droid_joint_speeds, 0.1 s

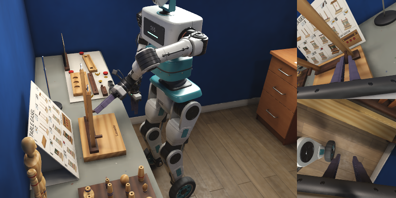R joints -29 40 -37 82 -163 35 -142, 70 -340 487, 0 0 -100, 0 -100 0, 42. L joints 94 13 -134 118 -161 85 -76, 512 85 898, 85 3 -53, -23 -88 -42, 13. Torso joints 398. Base. Camera 914 1221 1728, -44 -72 -54, -86 51 3

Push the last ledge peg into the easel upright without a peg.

[-0.01, 0.00, 0.01, 0.01, -0.02, 0.00, 0.01, 0.67, 0.01, 0.00, 0.00, -0.02, 0.00, -0.02, -0.01, 1.00, 0.000, 0.000, 0.000, 0.00]
